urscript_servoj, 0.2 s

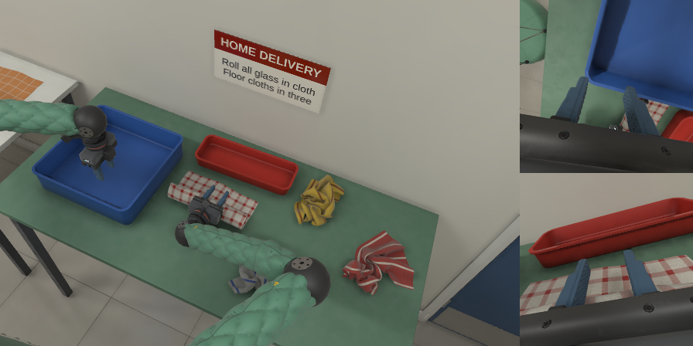R joints 85 24 -121 101 -13 -77 -59, 884 -10 909, 99 5 -11, 5 -100 0, 44. L joints 99 58 -96 121 94 -89 -19, 659 261 1094, 0 0 -100, 99 14 0, 46. Torso joints 717. Camera 115 -472 2140, 58 24 -78, 47 -88 8
servoj([1.4856, 0.4226, -2.1137, 1.7671, -0.2276, -1.3517, -1.0306]) # right
rq_move(152) # right
servoj([1.7282, 1.0160, -1.6720, 2.1105, 1.6491, -1.5563, -0.3373]) # left
rq_move(149) # left
set_torso([0.717])

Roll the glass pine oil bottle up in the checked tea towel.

servoj([1.4944, 0.4292, -2.1100, 1.7810, -0.2259, -1.3567, -1.0401]) # right
servoj([1.7288, 1.0164, -1.6717, 2.1114, 1.6494, -1.5567, -0.3369]) # left
